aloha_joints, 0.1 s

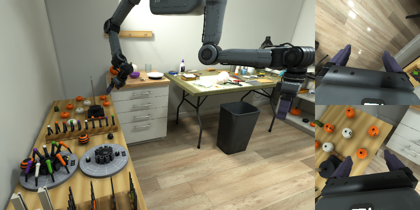R joints 7 50 -72 99 -36 -86 6, 195 -382 864, 12 -62 -78, -98 -18 -1, 94. L joints 9 -2 89 102 -40 -99 -146, 159 620 998, 6 5 -100, 99 -10 6, 94. Torso joints 742. Base. Camera 947 604 1297, -72 -55 -42, -62 79 2
[0.161, -0.030, 1.552, 1.774, -0.691, -1.730, -2.547, 1.00, 0.118, 0.880, -1.256, 1.723, -0.627, -1.502, 0.111, 1.00, 0.742, 0.000, 0.000, 0.000]

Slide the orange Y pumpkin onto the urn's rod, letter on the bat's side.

[0.162, -0.031, 1.553, 1.775, -0.691, -1.730, -2.547, 1.00, 0.334, 0.889, -1.632, 1.691, -0.557, -1.501, 0.174, 1.00, 0.742, 0.000, 0.000, 0.000]
